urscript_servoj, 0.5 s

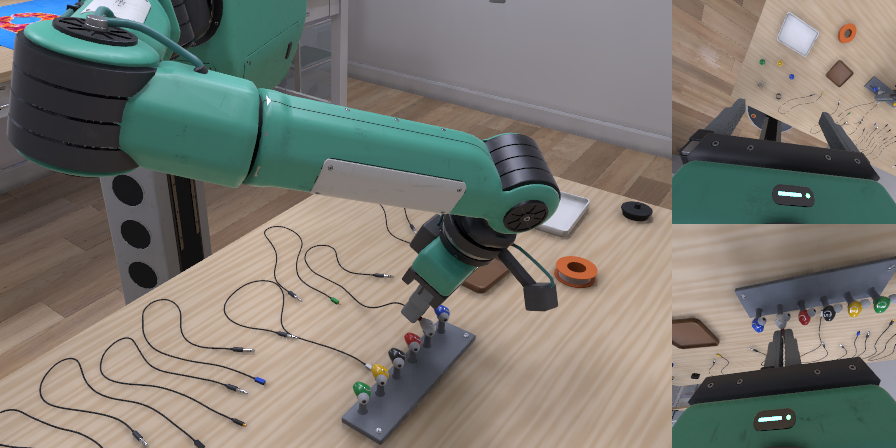R joints 104 65 -119 100 -67 89 -130, 479 -401 55, -40 15 -90, -34 -94 0, 4. L joints 116 17 -87 95 -64 97 -99, 501 -12 337, 0 0 -100, 0 -100 0, 110. Torso joints 560. Camera 572 -994 525, -26 81 -52, 95 31 0
servoj([1.8084, 1.1385, -2.0739, 1.7463, -1.1750, 1.5459, -2.2754]) # right
rq_move(245) # right
servoj([2.0206, 0.2971, -1.5232, 1.6646, -1.1243, 1.7015, -1.7340]) # left
rq_move(0) # left
set_torso([0.560])

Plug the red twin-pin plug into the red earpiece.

servoj([1.8190, 1.1602, -2.0702, 1.7866, -1.1827, 1.5496, -2.2508]) # right
rq_move(255) # right
servoj([2.0209, 0.2978, -1.5230, 1.6658, -1.1241, 1.7013, -1.7334]) # left
